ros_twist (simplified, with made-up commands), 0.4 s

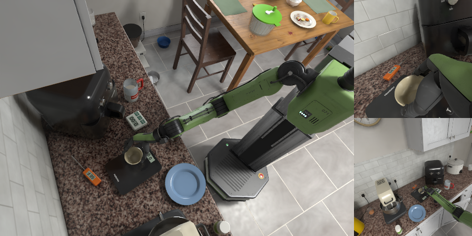R 709 -414 88, 67 21 -71, 30 -95 0, 70, tips 15 7 124, 21 96 127, 4 90 125, -13 91 122. Camera 870 -135 1004, -42 -27 -87, -71 70 12

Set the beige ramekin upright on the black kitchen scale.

twist: {linear: {x: 0.069, y: 0.043, z: -0.053}, angular: {x: 0.00, y: 0.01, z: 0.15}}
gripper: {position: 0.056}
thumb: {thumb_x: 0.000, thumb_y: 0.000, thumb_z: 0.000}
index: {index_x: 0.000, index_y: 0.000, index_z: 0.000}
middle: {middle_x: 0.001, middle_y: 0.001, middle_z: 0.003}
ring: {ring_x: 0.000, ring_y: 0.000, ring_z: 0.000}
